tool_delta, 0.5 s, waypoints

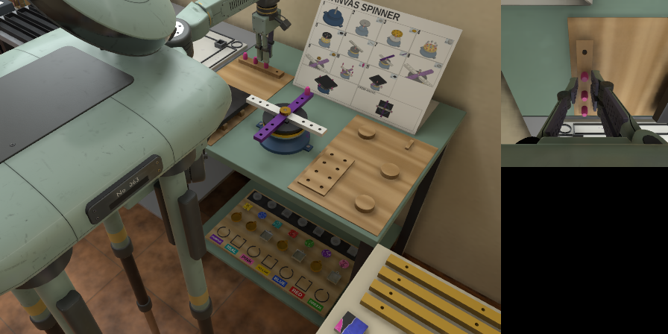R 43 772 1291, 0 100 0, -62 0 -79, 22. Base. Camera 836, -1 71 70, 100 1 0

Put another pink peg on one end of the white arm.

R500500527500500500500 B500500500
